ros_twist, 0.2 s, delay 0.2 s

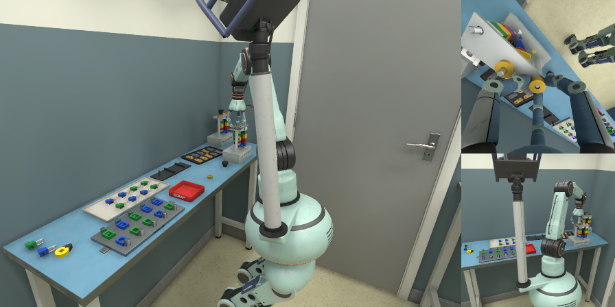R 309 -384 211, 0 0 -100, -27 96 0, 26, tips 0 -24 147, 16 11 147, -17 9 147. Base. Camera -291 897 597, 41 -84 -36, -89 -45 3

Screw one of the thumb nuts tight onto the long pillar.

twist: {linear: {x: 0.001, y: -0.002, z: -0.001}, angular: {x: 0.00, y: 0.00, z: -0.24}}
gripper: {position: 0.006}
thumb: {thumb_x: 0.000, thumb_y: 0.006, thumb_z: -0.003}
index: {index_x: -0.011, index_y: -0.003, index_z: -0.009}
middle: {middle_x: 0.008, middle_y: -0.008, middle_z: -0.004}
cmd_vel: {linear: {x: 0.000, y: 0.000}, angular: {z: 0.00}}
